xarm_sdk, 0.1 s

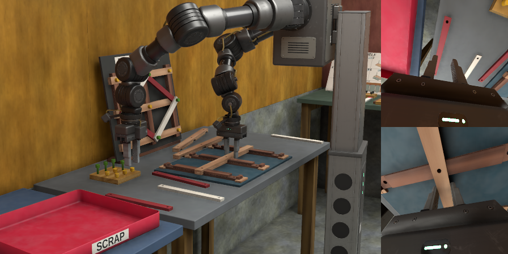R 325 10 831, 0 -1 -100, 98 -19 0, 29. L 481 561 932, 0 0 -100, -15 -99 0, 34. Base. Camera -352 2195 1432, 35 -91 -21, -93 -36 0
right.set_servo_cartesian([325.5, 10.5, 831.3, -179.9, 0.4, 79.1])
right.set_gripper_position(224)
left.set_servo_cartesian([481.4, 560.8, 931.9, -180.0, 0.0, -8.6])
left.set_gripper_position(261)
base.move(0.0, 0.0, 0.0)

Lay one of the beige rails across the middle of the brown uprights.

right.set_servo_cartesian([325.6, 9.7, 823.7, -180.0, 0.2, 79.1])
right.set_gripper_position(0)
left.set_servo_cartesian([481.4, 560.5, 932.1, -180.0, 0.0, -8.6])
